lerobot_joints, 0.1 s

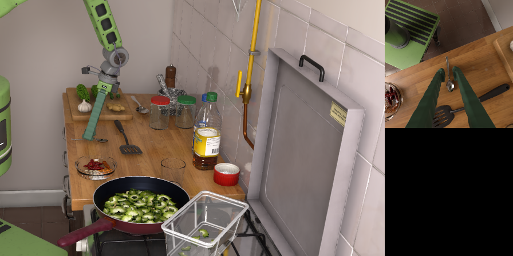R joints -78 60 93 17 38 32, 124 530 36, -22 -14 -97, -52 86 -1, 28. Torso joints 115. Camera 1466 -1045 906, -46 81 -37, 85 53 9
{"j1.pos": -77.8, "j2.pos": 60.4, "j3.pos": 93.3, "j4.pos": 17.4, "j5.pos": 38.3, "j6.pos": 32.0, "grip.pos": 20, "t1.pos": 114.8}

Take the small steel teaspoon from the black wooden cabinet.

{"j1.pos": -77.9, "j2.pos": 61.7, "j3.pos": 93.0, "j4.pos": 18.0, "j5.pos": 37.3, "j6.pos": 31.4, "grip.pos": 20, "t1.pos": 114.8}
